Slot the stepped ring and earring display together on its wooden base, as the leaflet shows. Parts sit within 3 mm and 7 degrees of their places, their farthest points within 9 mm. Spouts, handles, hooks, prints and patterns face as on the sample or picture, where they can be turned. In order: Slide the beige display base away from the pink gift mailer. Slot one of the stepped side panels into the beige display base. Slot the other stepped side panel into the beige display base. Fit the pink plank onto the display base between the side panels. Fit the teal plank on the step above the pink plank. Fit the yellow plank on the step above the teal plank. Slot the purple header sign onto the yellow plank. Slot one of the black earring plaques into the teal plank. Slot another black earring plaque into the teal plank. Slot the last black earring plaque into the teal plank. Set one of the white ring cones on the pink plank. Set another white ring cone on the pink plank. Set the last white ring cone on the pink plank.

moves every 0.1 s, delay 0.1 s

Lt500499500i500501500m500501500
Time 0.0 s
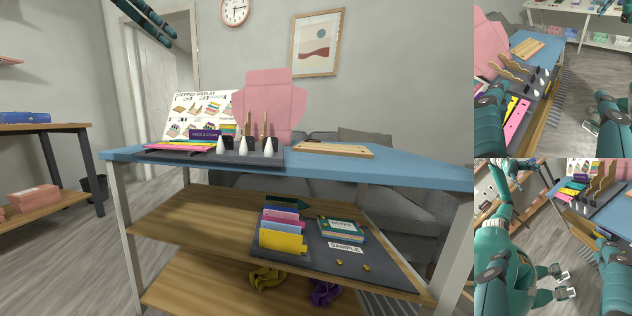C514 R560456278426555539565543562126t500425646i512574647m488574647e627485219 L463456335579561509505507400126t500575645i512426647m488426647e379478301 E533514

Lt500491500i500509500m500509500
L501500501t500488500i500512500m500512500
L502501501t500489500i500511500m500511500
Lt500492500i500511500m500511500
L500500500t500493500i500511500m500511500
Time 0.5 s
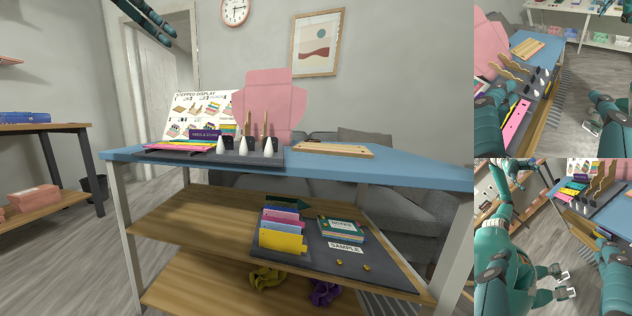C514 R560456278426555539565543562126t500425646i512574647m488574647e627485219 L463456335579561509505507400112t500565646i512436647m488436647e379478301 E533514

Lt500494500i500511500m500511500
Lt500494500i500511500m500511500
Lt500494500i500511500m500511500
R500498500 L500498500t500493500i500511500m500511500
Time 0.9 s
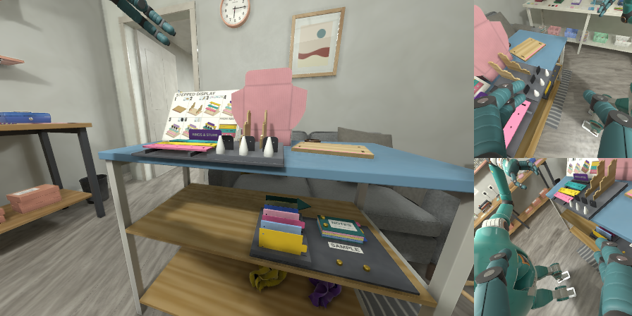C514 R560456278426555539565543562126t500425646i512574647m488574647e627485219 L463456335579561509505507400089t500556646i512450647m488450647e379478301 E533514

R500493499e502488492 L500493499t500492500i500504500m500504500e504500506
R499485499e503476486 L499486499t500491500i500505500m500505500e507497509
R499478499501500499500e502468485 L499478499501500499500t500491500e507489508
R500474499e501466488 L499473499t500501500i500501500m500501500e507483508
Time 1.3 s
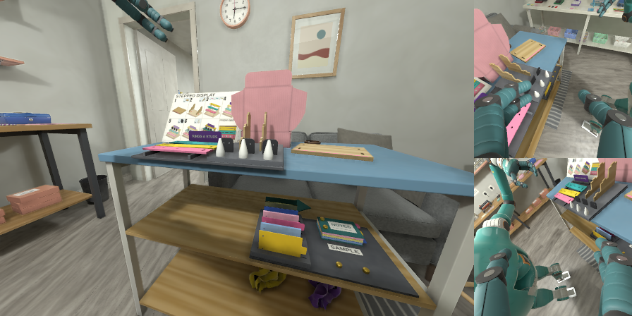C514 R560455277426555540565543562126t500425646i512574647m488574647e628482216 L463456335579561509505507400072t500547646i512459647m488459647e380480303 E533514

R500471499e500465491 L500470499501500500500t500497499i500506499m500506499e507479508
R499474499e499469492 L500474500t500488498i500512498m500512498e505479505
R499477499501500500500e498473492 L499478500t500496500i500501500m500501500e502480501
R500479500e497476492 L499480499t500498500i500499500m500499500e502482500
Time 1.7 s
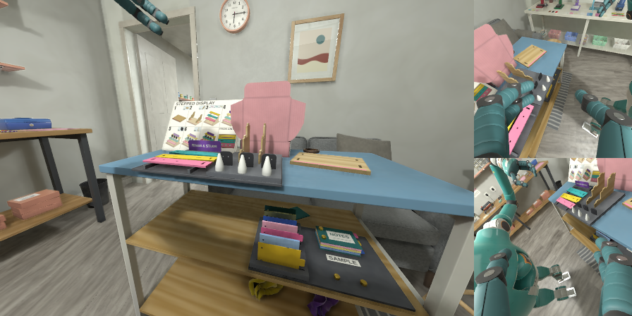C514 R559453276427555540566542563126t500425646i512574647m488574647e627478211 L462454333579560510505509401059t500541645i512465646m488465646e382482305 E533514

R500478500e496474492 L500478499i500494501m500494501e502480500
R499478500e495473491 L500477499e501479499
R499479499e494474490 L500479500e501480497
R500480500e493474489 L500480500e500479497
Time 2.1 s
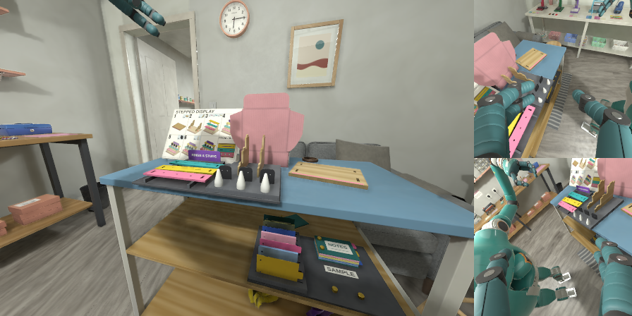C514 R558454274427555540566541563126t500425646i512574647m488574647e625476206 L461455332579560509505509401059t500539645i512463646m488463646e382482304 E533514

R501485501e492477489 L500484501e500481495
R502493503499500500500e491483489 L501492503e500487494
R502500504498500501500e494492493 L502500504499500501500e502495498
R502504503e499500498 L502504503
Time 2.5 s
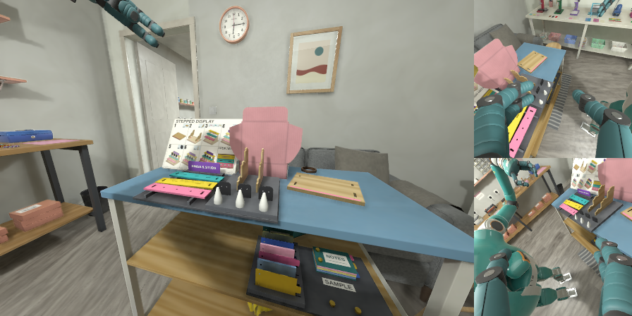C514 R557460273427555540566542563126t500425646i512574647m488574647e620479200 L460460331579560509505509401060t500539645i512462647m488462647e382488301 E533514

L501503501
hold
hold
hold
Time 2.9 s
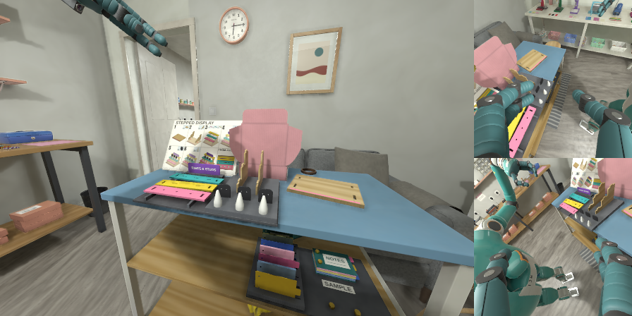C514 R558463274426555539565544562126t500425646i512574647m488574647e620482200 L461463332579561509505507400060t500539645i512462647m488462647e382490301 E533514

B505496496
B515490490
B527482482
B537475476
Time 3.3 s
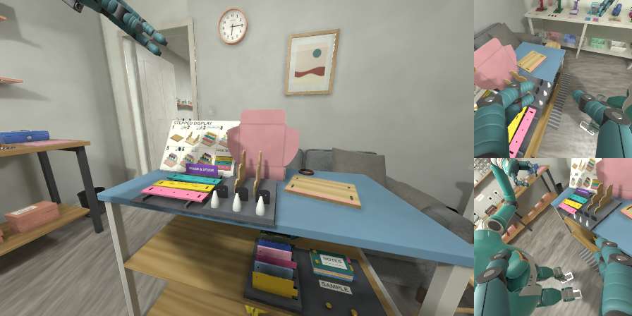C514 R558463274427555539566543562126t500425646i512574647m488574647e621482200 L461463332579560509505508400060t500539645i512462647m488462647e383490302 E533514

B544469471
B547467468
B548466468
B546468469
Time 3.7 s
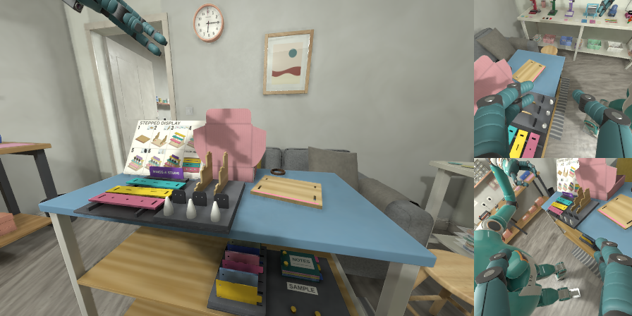C514 R558463274426555539565543562126t500425646i512574647m488574647e620481200 L461463332579561509505507400060t500539645i512462647m488462647e382490301 E533514

B541471472
B533477477
B523484485
B512492492
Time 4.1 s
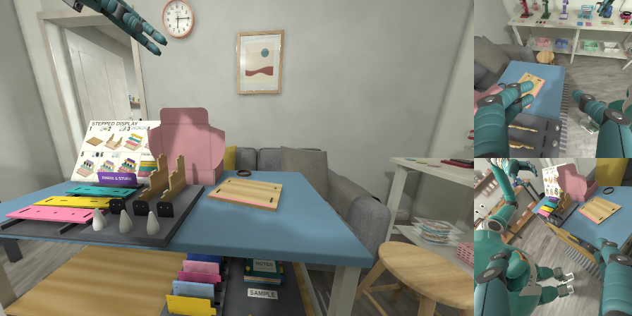C514 R558463274426555539565544562126t500425646i512574647m488574647e619481200 L461463332579561509505507400060t500539645i512462647m488462647e381490301 E533514

hold
hold
hold
hold
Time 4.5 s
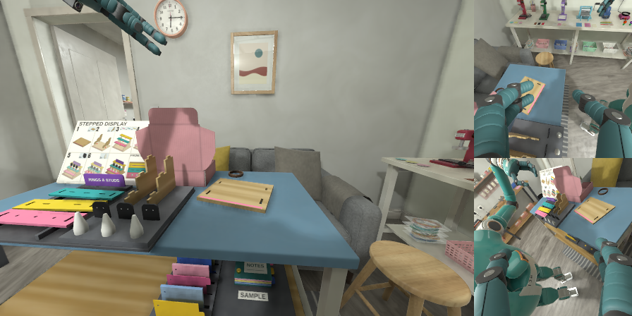C514 R558463274426555539565543562126t500425646i512574647m488574647e620481200 L461463332579561509505508400060t500539645i512462647m488462647e382490302 E533514

hold
hold
hold
hold
